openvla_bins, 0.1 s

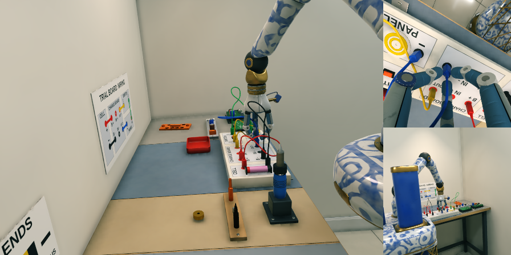R 226 27 1014, 8 95 31, -5 32 -95, 16, tips 0 -17 147, 14 8 146, -14 7 146. Base. Camera 1234, -8 -95 -31

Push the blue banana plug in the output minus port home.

128 128 128 128 128 128 71 128 128 128 128 128 128 128 128 128 128 128 128
